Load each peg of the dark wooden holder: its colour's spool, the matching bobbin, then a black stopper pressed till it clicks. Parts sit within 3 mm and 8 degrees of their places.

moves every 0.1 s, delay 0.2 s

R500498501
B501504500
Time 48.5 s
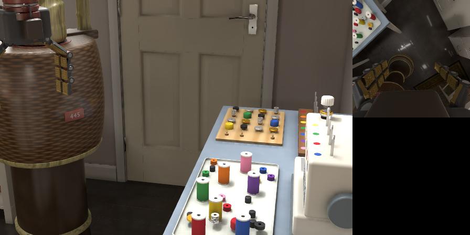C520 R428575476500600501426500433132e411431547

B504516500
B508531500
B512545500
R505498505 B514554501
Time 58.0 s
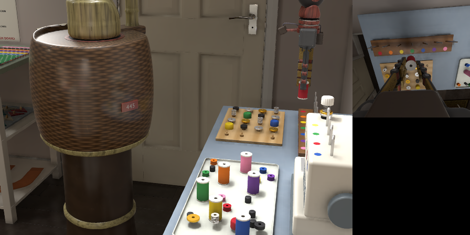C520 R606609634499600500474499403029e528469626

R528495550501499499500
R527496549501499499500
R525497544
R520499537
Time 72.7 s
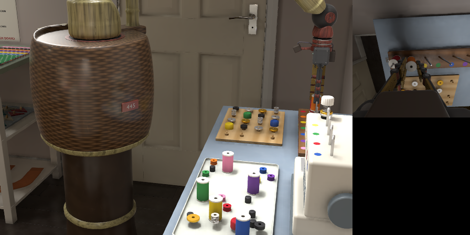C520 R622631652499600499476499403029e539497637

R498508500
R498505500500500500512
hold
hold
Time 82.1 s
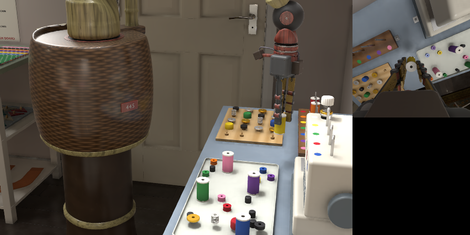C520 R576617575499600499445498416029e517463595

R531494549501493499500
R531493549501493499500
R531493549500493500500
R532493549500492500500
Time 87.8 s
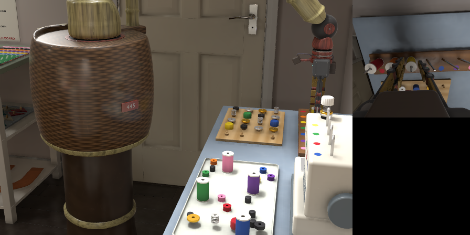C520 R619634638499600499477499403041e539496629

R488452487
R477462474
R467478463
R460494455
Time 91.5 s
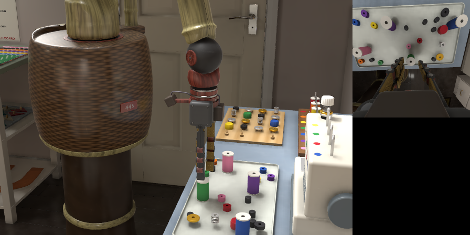C520 R515631516500600500477500403044e487467551

hold
hold
R499505500
R499512500
R499517500
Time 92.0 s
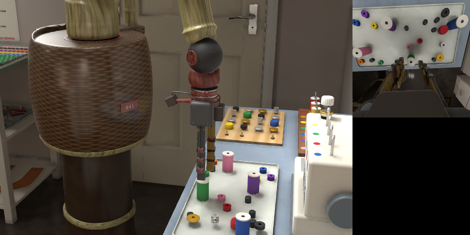C520 R516632516500600500477500403044e488468551

R500515500
R499512501
R499508501500500500487
R499504500
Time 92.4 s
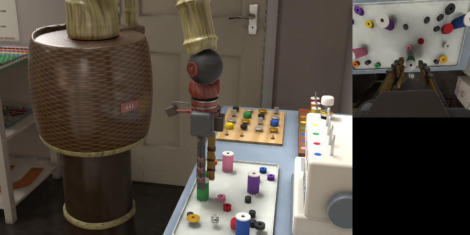C520 R516639516499600500477500403044e490473549

R499502500
hold
hold
R499498500500500499490
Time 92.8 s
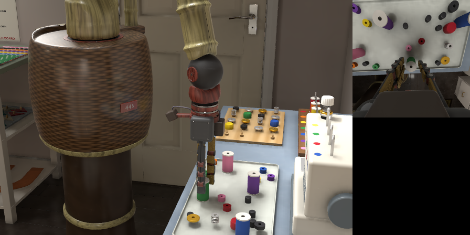C520 R516641516499600500477500403037e490475548

hold
hold
R499498500500500500496
hold
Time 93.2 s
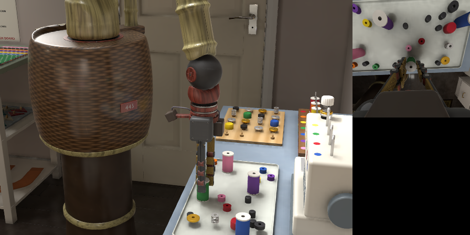C520 R516641516500600500477500403030e490475548

hold
R504491507
R511483514
R523479526
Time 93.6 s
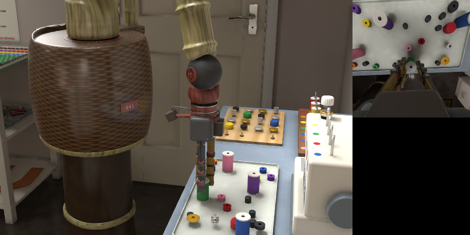C520 R516640517500600500477500403029e490474549

R531481536
R538484542
R540486544
R539488545
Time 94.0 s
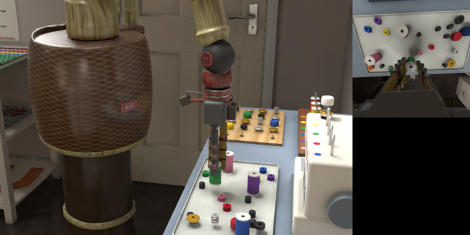C520 R528632529500600499477499403029e497468560

R539489544
R539488543
R539488543
R539488544
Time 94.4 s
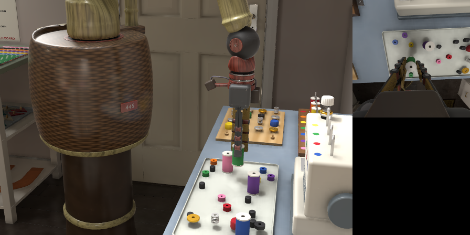C520 R544628547499600499477499403029e505465573

R539489544
R539488544
R539488544
R539488544
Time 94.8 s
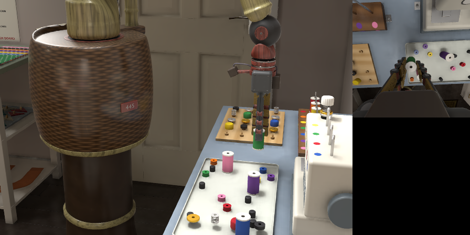C520 R561624565499600499477499403029e512464585

R539489544
R539488544
R539488544
R538488544
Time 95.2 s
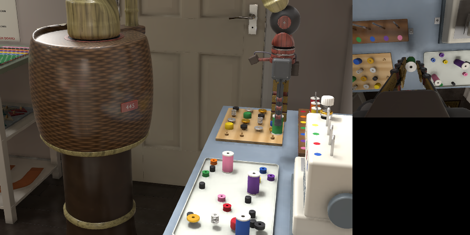C520 R577620583499600499477499403029e519465597

R538488544
R538488543
R539488543
R538489543
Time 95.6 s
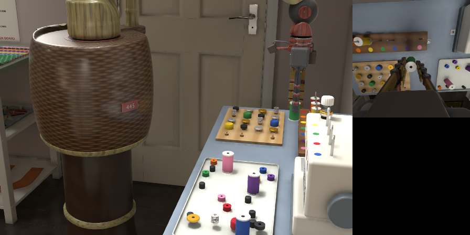C520 R594616600499600499477499403029e524468608

R537489543
R533491538
R528495532
R518501521
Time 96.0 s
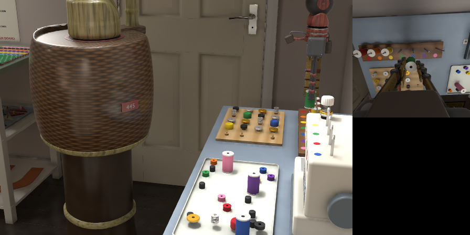C520 R609613617499600499477499403029e530473618

R509505512
R502504503
hold
R499497500
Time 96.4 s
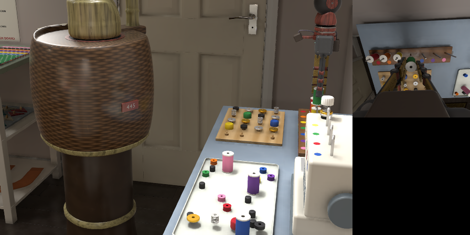C520 R615615624499600499477499403029e533478621

hold
hold
hold
R498500500
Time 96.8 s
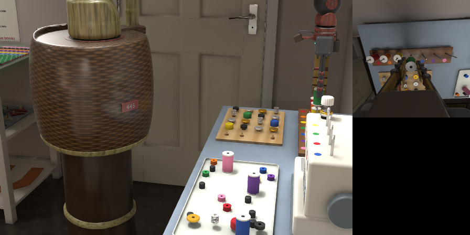C520 R615614624500600500477499403029e533478621

R498501499
R498504499
R499506500
R498513500
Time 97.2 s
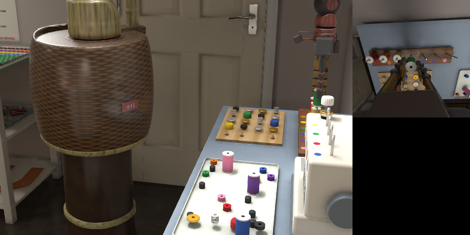C520 R615615623500600500477499403029e533479621

R498519500
R498524500
R499525500
R499522500
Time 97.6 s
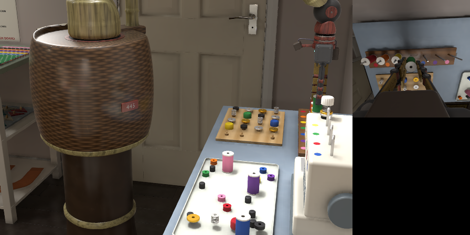C520 R615623623499600500477499403029e535485621

R498519500
R498515500
R498512500
R499508500
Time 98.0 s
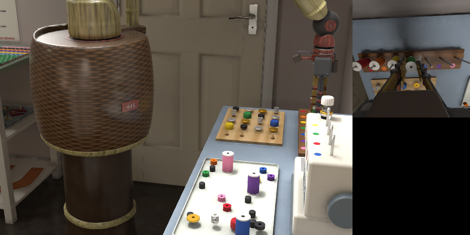C520 R615633623499600500477499403029e538491621

R499505500500500500512
R498502500
hold
hold
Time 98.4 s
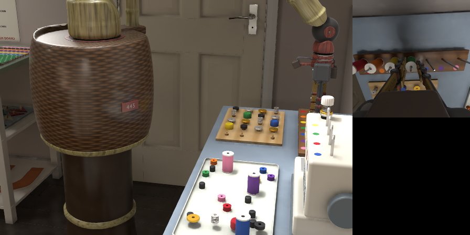C520 R615636623499600500477499403029e538494621

hold
hold
hold
hold
